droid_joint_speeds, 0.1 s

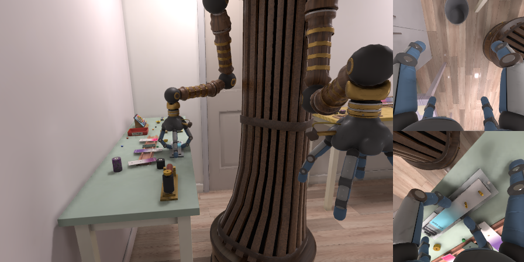R joints -15 -32 24 119 12 -90 37, 299 -357 17, 0 0 -100, 73 -68 0, 48, tips 0 -36 164, 139 0 164, 0 32 163, -138 0 164. L joints 23 4 6 110 0 -114 61, 492 466 147, 0 0 -100, 0 -100 0, 195, tips 0 110 179, 110 0 179, 0 -110 179, -110 0 179. Torso joints 567. Base. Camera 1095 537 445, -70 -65 -27, -67 74 -4

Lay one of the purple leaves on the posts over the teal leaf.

[-0.30, 0.05, 0.32, 0.18, 0.13, -0.29, -0.74, 0.75, 0.000, 0.011, 0.001, 0.034, 0.000, -0.017, 0.000, 0.019, 0.011, -0.035, 0.000, -0.025, 0.00, 0.00, 0.00, 0.00, 0.00, 0.00, 0.00, 0.00, 0.000, 0.000, 0.000, 0.000, 0.000, 0.000, 0.000, 0.000, 0.000, 0.000, 0.000, 0.000, 0.000, 0.000, 0.000, 0.00]
